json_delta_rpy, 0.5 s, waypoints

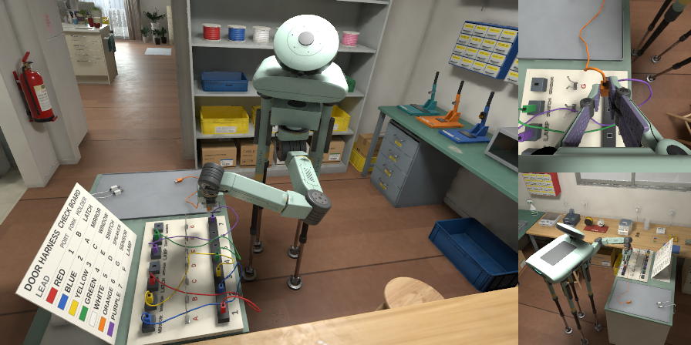R 531 -281 148, -49 -19 -85, -36 93 0, 13. Base. Camera 1381 -20 861, -84 -8 -54, -14 99 7

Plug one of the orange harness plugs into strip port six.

{"arm": {"position": {"x": 41.3, "y": 30.7, "z": -47.9}, "rotation": {"roll": -1.3, "pitch": 3.0, "yaw": -1.1}, "grip": 0.00}, "base": {"forward": -0.1, "left": -0.1, "turn_left": 0.0}}
